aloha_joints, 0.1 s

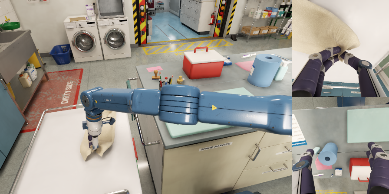R joints 162 0 76 0 -85 -90, 547 -225 423, 0 0 -100, 0 100 0, 126, tips 0 -75 146, 12 74 147, -12 74 147. L joints 143 75 47 -66 -67 -30, 353 815 95, -8 20 -98, -98 -18 4, 0, tips 0 7 146, 12 -6 146, -12 -6 148. Torso joints 783. Camera -136 678 676, 79 -15 -59, -21 -98 -3
[2.491, 1.316, 0.820, -1.147, -1.170, -0.515, 0.00, 0.000, 0.007, 0.146, 0.012, -0.006, 0.146, -0.012, -0.006, 0.148, 2.823, 0.000, 1.326, 0.000, -1.481, -1.571, 1.00, 0.000, -0.075, 0.146, 0.012, 0.074, 0.147, -0.012, 0.074, 0.147, 0.783]

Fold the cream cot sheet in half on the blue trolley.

[2.569, 1.300, 0.852, -1.203, -1.222, -0.511, 0.00, 0.000, -0.010, 0.137, 0.012, 0.004, 0.141, -0.012, 0.011, 0.140, 2.822, -0.002, 1.326, 0.001, -1.480, -1.570, 1.00, 0.000, -0.075, 0.146, 0.012, 0.074, 0.147, -0.012, 0.074, 0.147, 0.783]
